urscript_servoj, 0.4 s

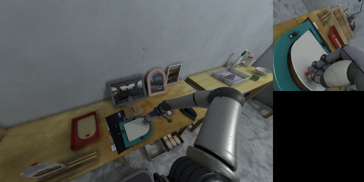R joints 125 59 8 103 1 -38 -134, 395 -220 54, 13 16 -98, -1 99 16, 0, tips 13 36 105, 21 45 106, 5 46 105, -8 36 47. Torso joints 746. Base. Head -22 44. Camera 127 -33 683, 67 -27 -69, -37 -93 0
servoj([2.1824, 1.0347, 0.1465, 1.7990, 0.0110, -0.6673, -2.3318])
rq_move(255)
set_thumb([0.013, 0.036, 0.105])
set_index([0.021, 0.045, 0.106])
set_middle([0.005, 0.046, 0.105])
set_ring([-0.008, 0.036, 0.047])
set_torso([0.746])
set_base([0.000, 0.000, 0.0000])
set_head([-0.3802, 0.7645])

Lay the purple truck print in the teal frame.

servoj([2.1098, 0.9934, 0.1852, 1.7613, 0.0434, -0.6680, -2.2970])
set_thumb([0.016, 0.052, 0.098])
set_index([0.018, 0.035, 0.102])
set_middle([0.005, 0.039, 0.101])
set_base([0.000, 0.000, 0.0001])
set_head([-0.3773, 0.7652])
